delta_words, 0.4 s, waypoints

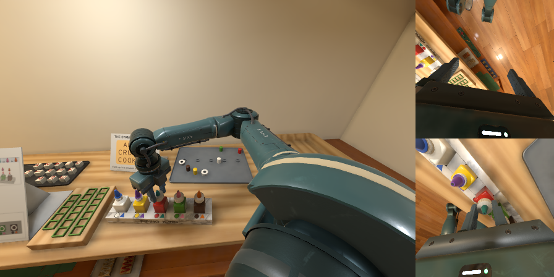R -169 406 303, 0 100 0, 50 0 87, 31. L -318 238 -13, 0 100 0, -67 0 -74, 110. Base. Head -48 31. Camera 518, 0 52 85, 100 0 0

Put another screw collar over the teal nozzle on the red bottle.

R left 1 down 1 cw 52 close 31 L right 0 B500500500
